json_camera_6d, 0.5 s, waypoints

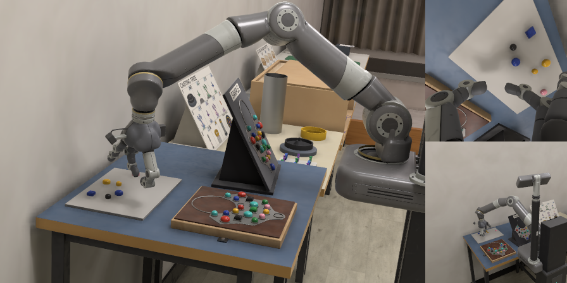R -196 102 1736, -10 91 41, -51 -40 76, 34, tips 0 -30 158, 30 125 157, 0 27 160, -30 124 157. Camera 1525, 8 -95 -29
{"arm": {"position": [-0.196, 0.102, 1.736], "rotation": [-0.854, 0.139, -0.501, -0.511, -0.402, 0.760], "gripper": 0.034, "thumb": [0.000, -0.030, 0.158], "index": [0.030, 0.125, 0.157], "middle": [0.000, 0.027, 0.160], "ring": [-0.030, 0.124, 0.157]}}

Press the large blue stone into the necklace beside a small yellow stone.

{"arm": {"position": [-0.254, 0.115, 1.777], "rotation": [-0.914, 0.053, -0.403, -0.386, -0.425, 0.819], "gripper": 0.034, "thumb": [0.000, -0.030, 0.158], "index": [0.030, 0.124, 0.157], "middle": [0.000, 0.027, 0.160], "ring": [-0.030, 0.124, 0.157]}}
